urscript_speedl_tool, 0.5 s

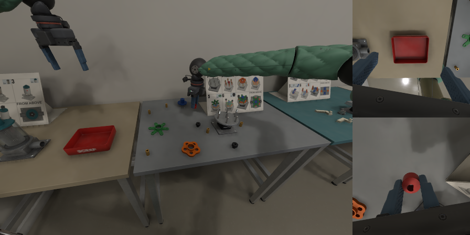R 109 346 613, 0 100 0, 55 0 83, 28. L -418 108 493, -1 100 0, 100 1 -8, 110. Base. Camera 451, 0 58 81, 100 0 0

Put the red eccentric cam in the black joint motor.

speedl(in_tool([-0.070, 0.012, -0.016, 0.00, 0.00, 0.71]), a=5) # right
rq_move(254) # right
speedl(in_tool([0.000, 0.000, 0.000, 0.00, 0.00, 0.00]), a=5) # left
rq_move(0) # left
set_base([0.000, 0.000, 0.000])
